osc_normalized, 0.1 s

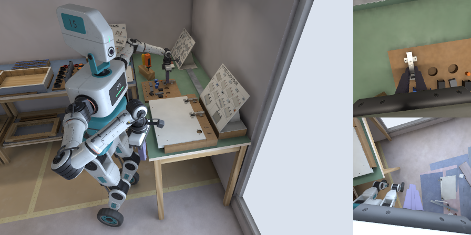R 379 -339 279, 0 0 -100, 0 -100 0, 0. L 241 722 25, 0 0 -100, 40 -92 0, 16. Base. Camera 636 -933 1028, -14 76 -64, 98 19 1

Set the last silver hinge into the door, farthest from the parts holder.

[0.000, 0.000, 0.000, 0.000, 0.000, 0.000, 1.00, 0.010, -0.023, 0.114, 0.000, 0.000, 0.000, 1.00, 0.000, 0.000, 0.000]
